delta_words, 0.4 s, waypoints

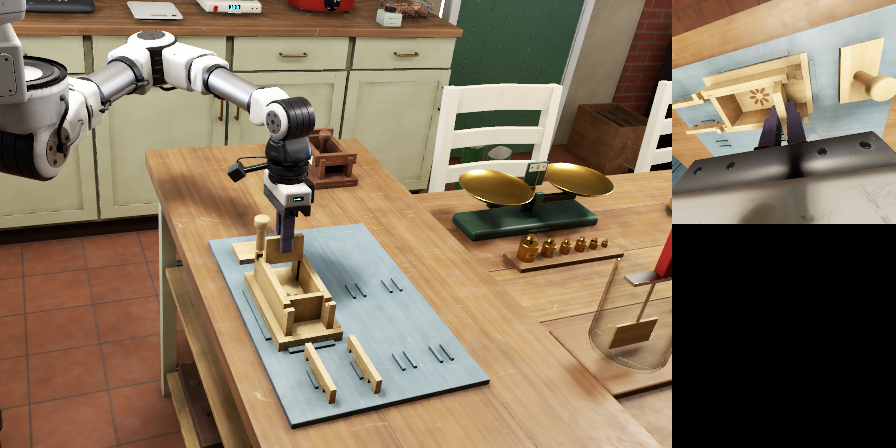R -15 636 1009, 5 99 -10, -38 11 92, 9. Base. Camera 748, 6 50 86, 99 -12 0

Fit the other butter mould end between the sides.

R right 2 down 6 near 4 tipaway 6 tipleft 2 close 9 B500500500
